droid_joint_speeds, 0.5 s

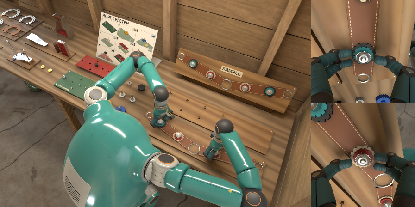R joints 87 98 -51 133 -79 87 65, 378 -291 879, -1 0 -100, -100 9 0, 42, tips 0 -30 129, 12 29 131, -12 29 131. L joints 112 42 -66 130 -83 95 -65, 310 19 880, -2 0 -100, -100 -2 2, 42, tips 0 30 129, 12 -29 131, -12 -29 131. Torso joints 375. Base. Camera -152 -488 1949, 39 46 -80, 73 -68 -3

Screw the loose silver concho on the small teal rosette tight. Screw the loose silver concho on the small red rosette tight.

[0.00, 0.01, -0.01, 0.00, 0.00, -0.01, -2.13, 0.66, 0.000, 0.000, 0.000, 0.000, 0.000, 0.000, 0.000, 0.000, 0.000, 0.05, 0.03, -0.06, 0.00, 0.01, -0.06, 2.13, 0.67, 0.000, 0.000, 0.000, 0.000, 0.000, 0.000, 0.000, 0.000, 0.000, 0.001, 0.000, 0.000, 0.000]
